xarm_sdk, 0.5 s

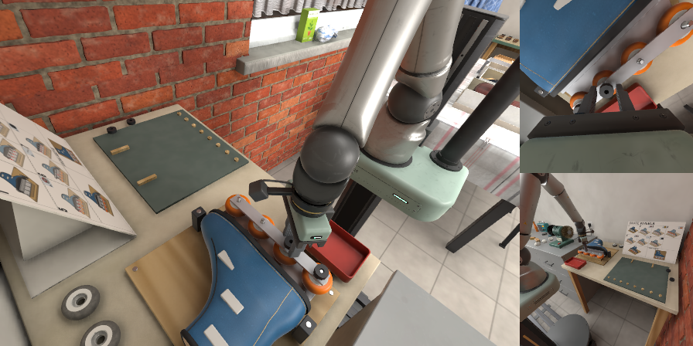R 485 7 98, 0 0 -100, -61 -79 0, 35. Base. Camera 761 102 526, -59 -43 -69, -69 71 14
arm.set_servo_cartesian([484.9, 6.9, 97.7, 179.9, 0.0, -37.4])
arm.set_gripper_position(273)
base.move(0.0, 0.0, 0.0)

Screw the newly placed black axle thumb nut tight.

arm.set_servo_cartesian([485.1, 6.7, 97.2, 179.8, 0.0, 9.8])
base.move(0.0, 0.2, 0.0)
